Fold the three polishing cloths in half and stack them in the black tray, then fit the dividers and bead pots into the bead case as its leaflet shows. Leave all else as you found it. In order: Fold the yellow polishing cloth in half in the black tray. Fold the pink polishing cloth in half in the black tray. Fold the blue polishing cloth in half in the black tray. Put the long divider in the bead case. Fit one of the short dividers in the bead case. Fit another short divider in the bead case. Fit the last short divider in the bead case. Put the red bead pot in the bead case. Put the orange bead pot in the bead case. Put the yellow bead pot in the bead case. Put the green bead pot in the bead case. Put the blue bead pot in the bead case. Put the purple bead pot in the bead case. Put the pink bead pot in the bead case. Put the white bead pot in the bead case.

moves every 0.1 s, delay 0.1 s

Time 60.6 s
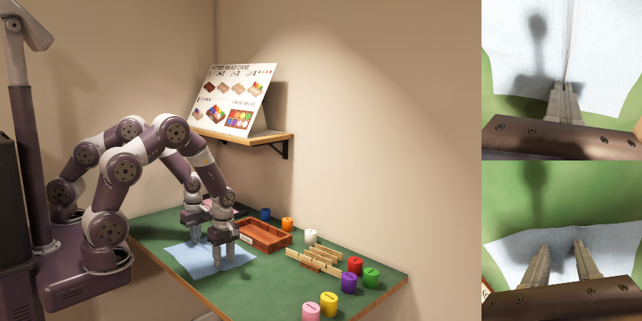C513 R485650513500600500421500439040e451537492 L457652547500600500421500439002e408544543

R501501501
R501501501500501500508
R501501501
R501501501500500500508
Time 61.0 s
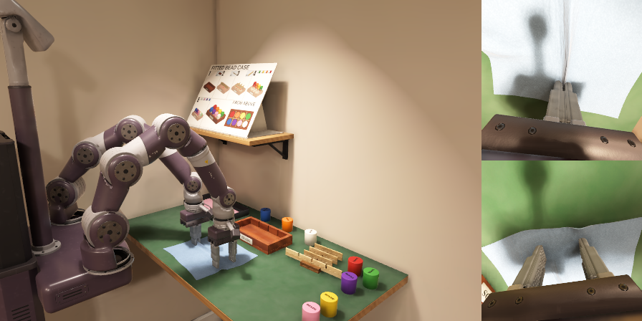C513 R486650513500600500420500439054e451537492 L457652547500600500421500439002e408544543

R501501501
R501501501
hold
hold
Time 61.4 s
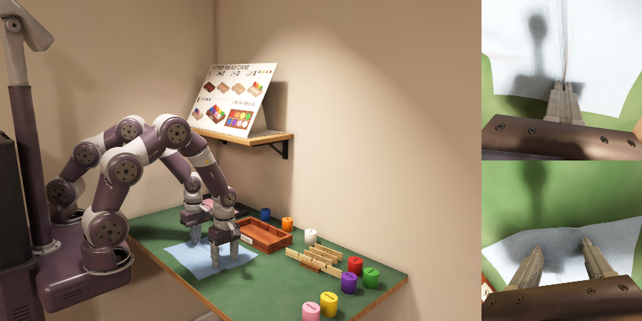C513 R486650514500600500421500439062e451537492 L457652547500600500421500439002e408544543

hold
R500501500500500500493
R499501499500500500490
hold
R497501498500501500494
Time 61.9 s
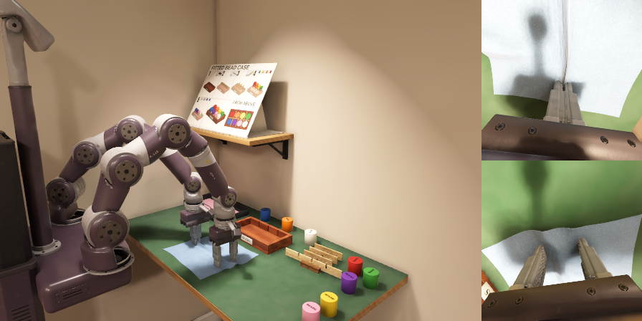C513 R486650514500600500421500439052e451537492 L457652548500600500421500439002e408544543

R497501498
R497501498499500500495
hold
R498501499500500500495
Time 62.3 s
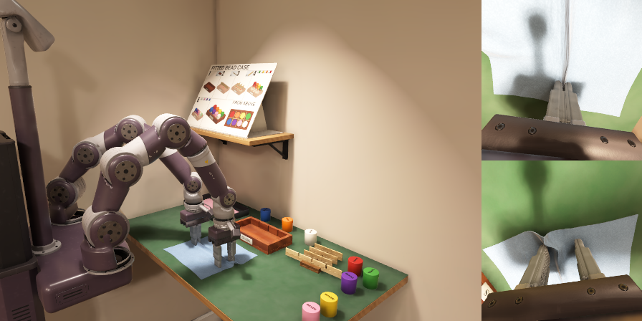C513 R486650513500600500421500439041e451537492 L457652547500600500421500439002e408544543

R497501499
R497501498500500501495
hold
R498501499500500500495
